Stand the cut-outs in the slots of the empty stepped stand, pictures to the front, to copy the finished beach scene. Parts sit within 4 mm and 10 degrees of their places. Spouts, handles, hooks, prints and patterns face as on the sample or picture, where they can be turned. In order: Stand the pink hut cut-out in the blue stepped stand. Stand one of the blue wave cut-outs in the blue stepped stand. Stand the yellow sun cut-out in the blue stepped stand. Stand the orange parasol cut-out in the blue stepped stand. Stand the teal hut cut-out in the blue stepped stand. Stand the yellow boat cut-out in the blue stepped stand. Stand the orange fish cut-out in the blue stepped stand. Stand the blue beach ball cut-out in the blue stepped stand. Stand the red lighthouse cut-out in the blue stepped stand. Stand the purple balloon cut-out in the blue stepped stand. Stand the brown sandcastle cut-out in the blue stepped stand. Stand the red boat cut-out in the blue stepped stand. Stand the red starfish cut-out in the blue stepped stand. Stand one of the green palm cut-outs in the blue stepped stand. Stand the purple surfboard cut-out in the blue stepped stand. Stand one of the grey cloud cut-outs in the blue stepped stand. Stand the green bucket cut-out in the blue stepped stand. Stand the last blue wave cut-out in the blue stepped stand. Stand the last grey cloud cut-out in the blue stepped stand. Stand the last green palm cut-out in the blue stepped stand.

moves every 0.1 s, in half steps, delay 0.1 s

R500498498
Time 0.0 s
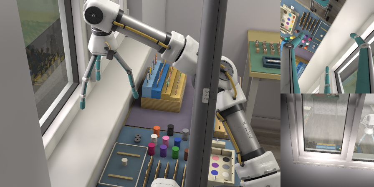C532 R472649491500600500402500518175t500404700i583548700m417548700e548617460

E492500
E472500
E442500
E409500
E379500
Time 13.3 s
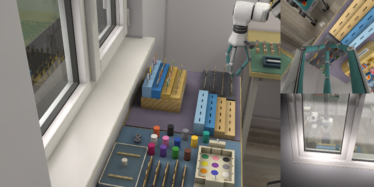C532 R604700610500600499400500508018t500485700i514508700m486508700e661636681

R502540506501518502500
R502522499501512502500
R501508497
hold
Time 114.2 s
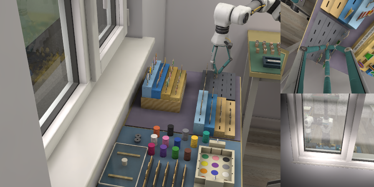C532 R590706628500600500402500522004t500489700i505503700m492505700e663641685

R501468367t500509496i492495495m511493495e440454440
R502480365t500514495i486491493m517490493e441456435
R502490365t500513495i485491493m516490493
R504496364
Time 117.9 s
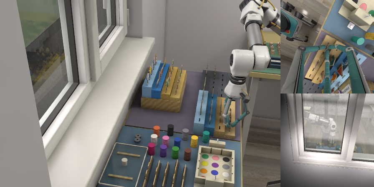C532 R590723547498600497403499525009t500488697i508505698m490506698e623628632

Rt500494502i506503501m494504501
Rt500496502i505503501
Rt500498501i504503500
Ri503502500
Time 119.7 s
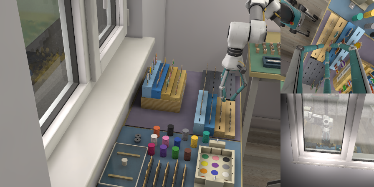C532 R590706573498600497403499524027t500480699i517510700m483510700e637625654

R504496627
R504498627504498499500e557536578
R504498627e562534572
R506498627504498499500e564534567
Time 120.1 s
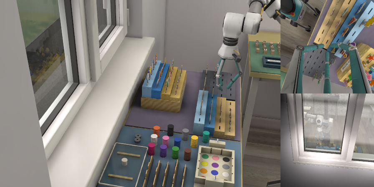C532 R590705595498600497403499523027t500480699i517510700m483510700e648630669

R506498627e563538564
R504500627e562542560
R504500627504498499500e560542554
R504504627e558542548
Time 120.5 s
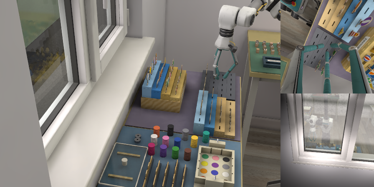C532 R591705618499600498403499522027t500480699i517510700m483510700e660636681

R503508625e556540543
R504510616
R505516604
R504528577
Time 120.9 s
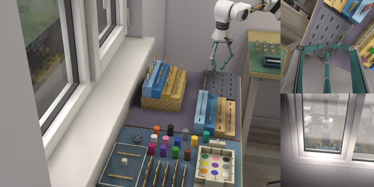C532 R592707640500600499402500522027t500480699i517510700m483510700e670643689

R501542548
R501546523
R500544506
R502528499
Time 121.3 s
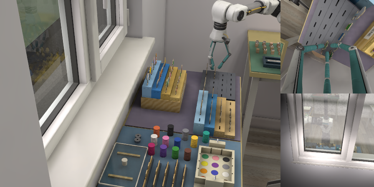C532 R592713651500600499402500522027t500480699i517510700m483510700e674649692

hold
hold
R501498496
hold
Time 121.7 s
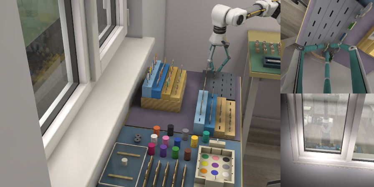C532 R592717651500600500402500522027t500480699i517510700m483510700e674650693

hold
hold
R503502497t500505500i496497500m504498500
R505506496
Rt500505500i495497500m504498500
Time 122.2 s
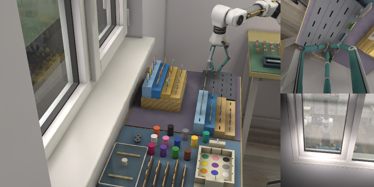C532 R592717651500600500402500522022t500484699i515509700m485509700e674651693

Rt500505500i495498500m504497500
Rt500505500i495498500m504497500
Rt500505500i495497500m504498500
R501492497t500505500i496497500m505498500
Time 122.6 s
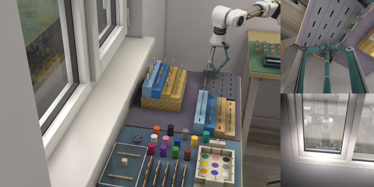C532 R592718651500600500402500522009t500490699i509506700m490505700e674651693

R501484497t500501500i495497500m505498500
R500462494t500499500i500499500m505497500e493482492
R499438485m505496499
R497418459t500508497i493496497m504496497
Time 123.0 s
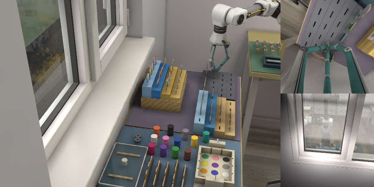C532 R592715651500600500402500522004t500490700i507504700m495504700e674650693

R494410430t500513495i486492494m511493494
R488420401t500516494i481489491m516490492e451446459
R486434380e441442450
R486454368e435444443
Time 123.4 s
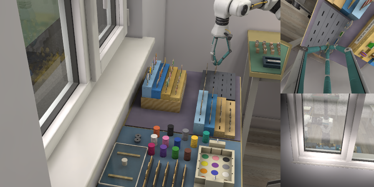C532 R591701639499600500402499522000t500493699i504504699m496504699e670642688

R486468361i486489493e432452440
R486482361e429460437
R486490360e428466433
R484496360e425468426
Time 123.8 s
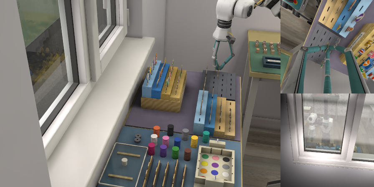C532 R588696616500600500402500522000t500493699i503503699m498504698e658632677

R486498360e430468422
R486498360
R486498360
R486498360
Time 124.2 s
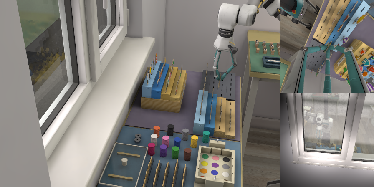C532 R585696592500600501402500522000t500493699i503503699m498504698e646625663

R484498360e436484401
R486498360500498500500e443484397
R486500360e446488392
R487510363e447500395
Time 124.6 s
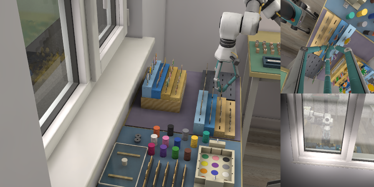C532 R582696568500600501402500521000t500493699i503503699m498504698e635621646

R486524374e451508400
R488542401
R492556431
R498562463t500513495i486488492m513490493
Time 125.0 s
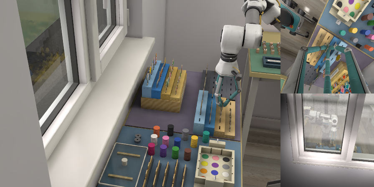C532 R580701548500600501402500521000t500493699i503503699m498504698e626621627

R501558485
R501542497
R502524499
hold
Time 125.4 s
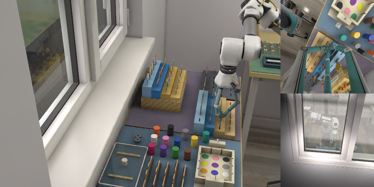C532 R580710545500600500402500521000t500492699i503503699m498503698e623625625

R501502497
hold
hold
R499498498497512497500e500504506
R499500498494522494500
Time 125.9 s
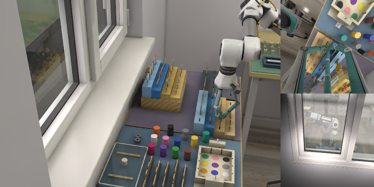C532 R580711545500600500402500521000t500492699i504502699m498503698e622626625

R498500501494522494500
hold
hold
R501496497
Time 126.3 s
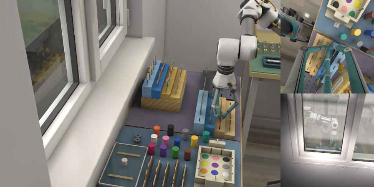C532 R579711545503600497405504531000t500492699i504502699m498503698e622626626

hold
R501498497
R501500497
R501504497
R501510497
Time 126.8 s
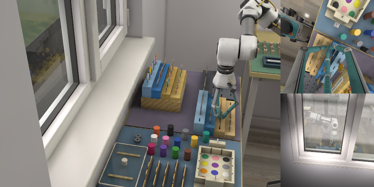C532 R579711545503600497405504531000t500492699i504502699m498503698e622626626

R502514499498500501500
R502516499498502501500
R500516500498504501500
hold
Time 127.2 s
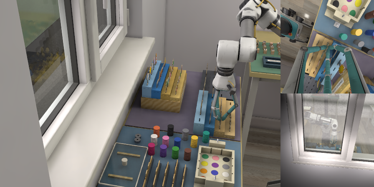C532 R579714545503600496405504532000t500492699i504502699m498503698e622627627

hold
R501500497
hold
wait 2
Rt500497499i503502499m494501500
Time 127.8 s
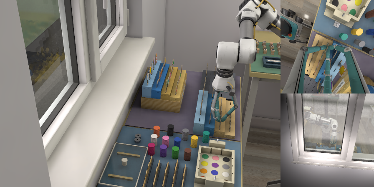C532 R579715545503600496406504533000t500492699i504502699m498503698e621628627

hold
Rt500497499i504502499m494501500
Rt500497499i505502500m493501501
Rt500495500i506503501m493503501
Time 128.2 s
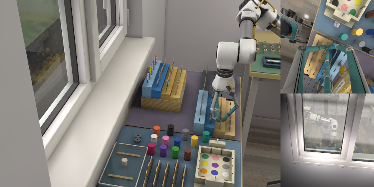C532 R579715545503600496406504533007t500488698i507504697m492505698e621628627

Rt500493501i507504501m494504501
Rt500494502i507504502m494504501
hold
hold
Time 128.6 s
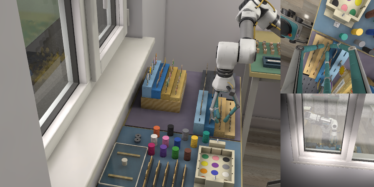C532 R579715545503600496406504533025t500480699i516509699m484509699e621628627

hold
hold
hold
hold
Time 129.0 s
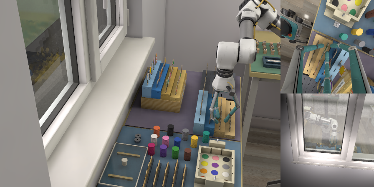C532 R579715545503600496406504533027t500480700i517510700m483509699e621628627

R499478498e504494499
R496458501e508488499
R498444513e513484508
R504448532e519484525
R509460566
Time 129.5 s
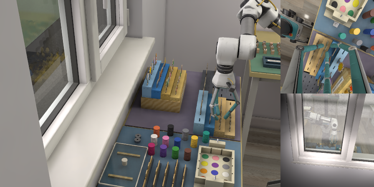C532 R579710545503600496406504533027t500480700i517510700m483509699e623626627

R515470596
R518480618502498499500
R518486627502496499500e548508602
R519490628503496501500e554510600
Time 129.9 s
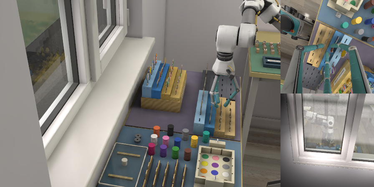C532 R580704560503600496406504533027t500480700i517510700m483509699e629624640

R519492628503496501500e557514597
R519496628503496501500e559522596
R519498628503494501500e559526590
R519500628e562530587
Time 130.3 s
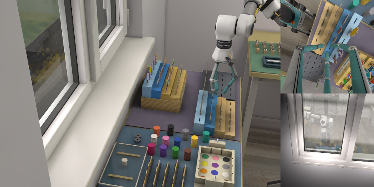C532 R583703583502600496405503530027t500480700i517510700m483509699e639626657

R520498630504494501500e565532582
R520498630e565536577
R520498630504494501500e570534572
R521498628
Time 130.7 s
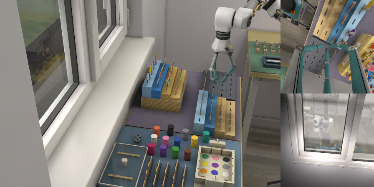C532 R586703606501600497404502527027t500480700i517510700m483509699e651631672

R521498628503494501500
R519500628
R517504629504496501500e567542552
R519510628504496501500e566542546
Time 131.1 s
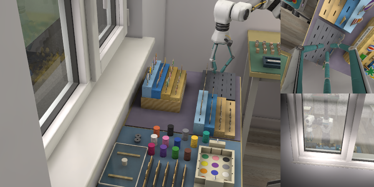C532 R590703628500600498403501524027t500480700i517510700m483509699e664638684

R518518627504494501500e564544542
R518530620
R517542608
R514556580
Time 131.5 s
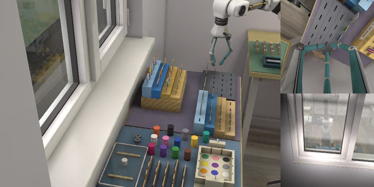C532 R593706651500600499402500522027t500480700i517510700m483509699e675645691

R508564550
R503562522
R502554508
R502534499
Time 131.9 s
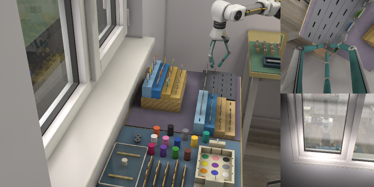C532 R594717662500600499402500522027t500480700i517510700m483509699e680653695

hold
hold
hold
hold
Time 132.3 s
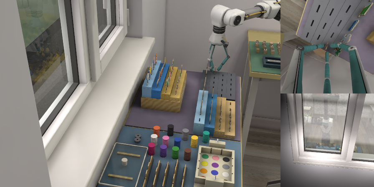C532 R594722663500600500402500522027t500480700i517510700m483509699e680655696

R505500496t500505500i495497500m504498500
R507504496e503502501
Rt500505500i495497500m504498500e504500501
Rt500505500i495497500m504498500
R501498497t500505500i495497500m504498500
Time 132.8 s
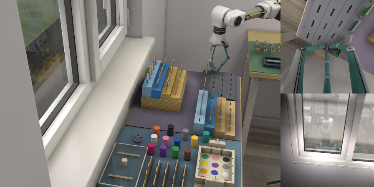C532 R595722663500600500402500522015t500486700i511506700m487507699e681654696

Rt500505500i495497500m504498500
R501494497t500505500i495497500m504498500
R501486497t500501500i499499500m504498500
R502468493m504497500
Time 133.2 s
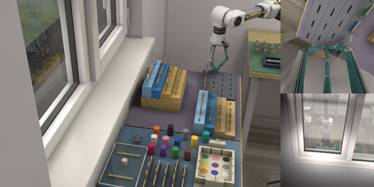C532 R595722663500600500402500522004t500491700i506504700m492505700e681654696

R503450482m505497500
R505442450t500503499i497498499m501499499
R507446418t500508497i490494496m507495496e477462482
R509458387t500513495i484491493m513492493
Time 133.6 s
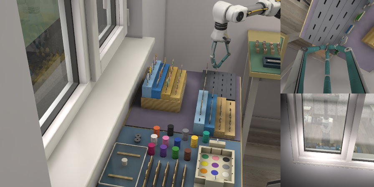C532 R595715658500600500402500522003t500491700i506504700m494504700e680652695

R513468372t500515494i482489491m517490492
R514478363
R514486363e446460465
R511494362e440458459
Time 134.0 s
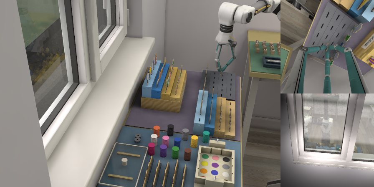C532 R597710637500600501402500522000t500492699i504503699m496503699e673644690

R511500362e439458455
R513506361e433464450
R513512365e432468447
R513520374
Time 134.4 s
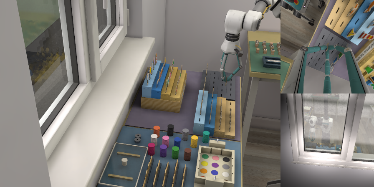C532 R599710613500600501402500522000t500492699i504503699m496503699e662636682

R511526387
R509530413
R506532441
R505526469
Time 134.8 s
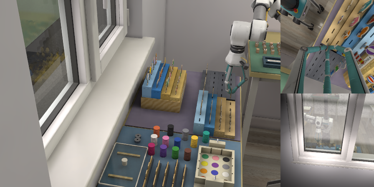C532 R601715595500600501402500522000t500492699i504503699m496503699e650631672

R502518487
hold
hold
hold
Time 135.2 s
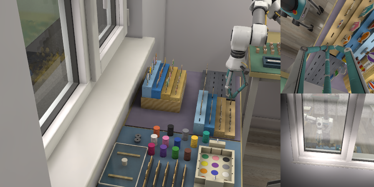C532 R601718593500600500402500522000t500492699i504503699m496503699e647632670

hold
R501502497
R501506496
R501512496
R501514496501500502500
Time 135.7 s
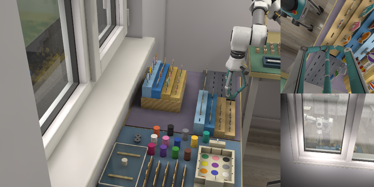C532 R601719593500600500402500522000t500492699i504503699m496503699e647632670

R501518497501498504500e498504501
R503516497504498505500e497500497
R503510495
hold
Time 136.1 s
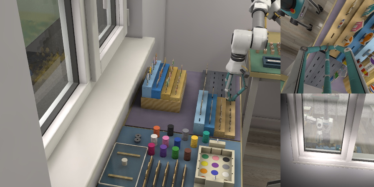C532 R601722592498600501402498521000t500492699i504503699m496503699e647632670

R501500497
hold
hold
Rt500497499i504501500m496502500
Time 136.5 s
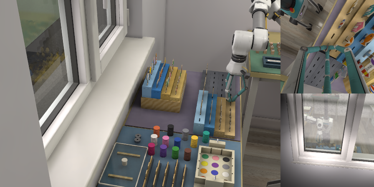C532 R601723592498600501402498521000t500492699i504503699m496503699e646632670

Ri504501500
Rt500497499i504501499m496502500
Rt500497499i504501499m495502500
Rt500494500i505502500m495502500
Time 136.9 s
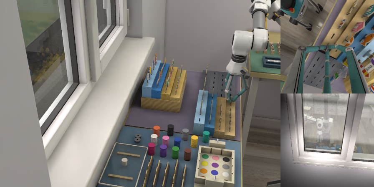C532 R601723592498600501402498521008t500489697i508504699m491506699e646632670

Rt500492502i506503501m494503501
Ri506504501m494503501
Ri505504501
hold
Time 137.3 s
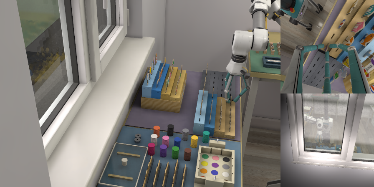C532 R601723592498600501402498521024t500481699i515508699m484509700e646632670

Ri502501500
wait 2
R497478499
R494456500
R485428507
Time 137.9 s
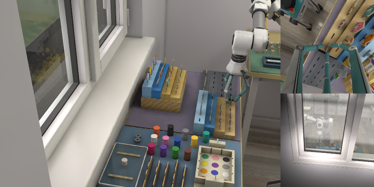C532 R601722592498600501402498521027t500480699i517510699m483510700e646632670

R478414516
R456414533499500498500e520490508
R437428552e511500509
R417454567499502498500e496514508
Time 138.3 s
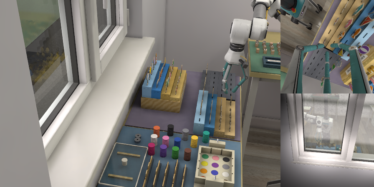C532 R597709595498600501402498521027t500480699i517510699m483510700e649629670

R409480574e486526509
R409506574e478536509
R417526567500500500500e475538508
R439546552
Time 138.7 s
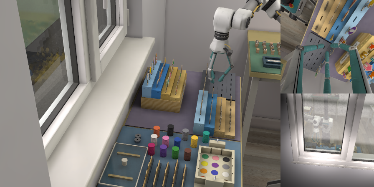C532 R582704607499600500402499521027t500480699i517510699m483510700e648632671

R462558531500500500500
R482560514
R492550502
R499530498
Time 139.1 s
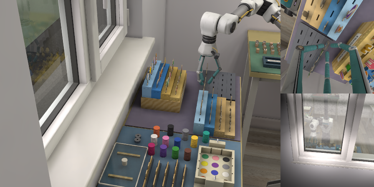C532 R573714615500600500402500521027t500480699i517510699m483510700e645638672

hold
hold
hold
R505504496t500502500i498499500m503499500
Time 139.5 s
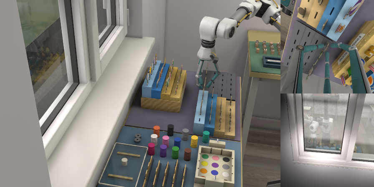C532 R573718615500600500402500521027t500480699i517510699m483510700e644640673

R508506498t500504500i496498500m505498500
R508506498t500504500i496498500m505497500
Rt500504500i496498500m505497500
Rt500504500i496497500m505497500
